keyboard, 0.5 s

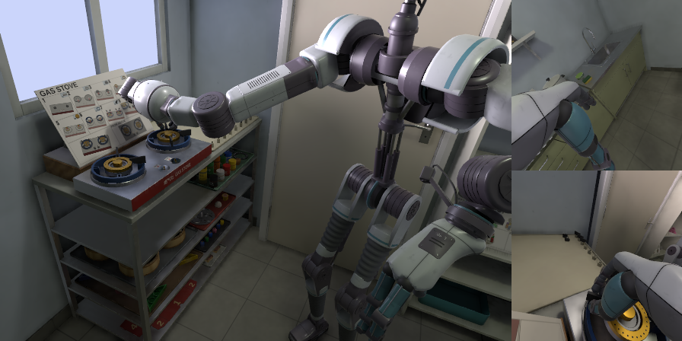R -359 631 1445, -5 94 33, 94 -7 33, 18, tips 22 39 153, 30 77 154, 6 76 155. L 268 463 377, 0 100 0, 82 0 58, 119, tips 22 14 152, 30 -130 154, 6 -130 154. Base. Camera 755, 4 50 86, 100 -7 0

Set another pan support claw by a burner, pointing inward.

R> d16 r38 w15 thumb 0 -1 0 middle 0 1 0
